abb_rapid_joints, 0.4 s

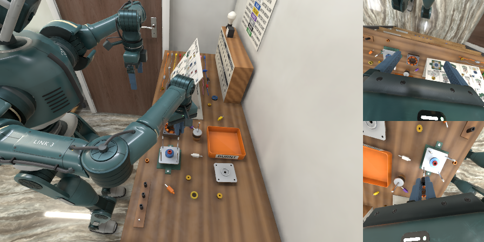R joints 90 12 -88 78 -90 92 126, 500 -9 158, 1 0 -100, -87 -50 -1, 10. L joints 106 47 -80 128 -67 100 -97, 317 155 275, 0 0 -100, 0 100 0, 110. Torso joints 430. Base. Camera 488 -463 687, 3 69 -72, 100 3 7
T_ROB_R: MoveAbsJ [90.3,12.1,-88.3,77.9,-90.5,91.5,126.1], vmax, fine, tool0;
T_ROB_R: g_MoveTo 10.3;
T_ROB_L: MoveAbsJ [106.2,47.5,-79.5,127.6,-67.4,100.5,-96.6], vmax, fine, tool0;
T_ROB_L: g_MoveTo 110.0;
Set_torso [430.1];
Set_base [0.0,0.0,0.0];

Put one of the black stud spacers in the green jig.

T_ROB_R: MoveAbsJ [88.9,12.3,-89.1,78.3,-91.5,90.3,126.3], vmax, fine, tool0;
T_ROB_R: g_MoveTo 0.0;
Set_base [0.1,0.2,0.0];
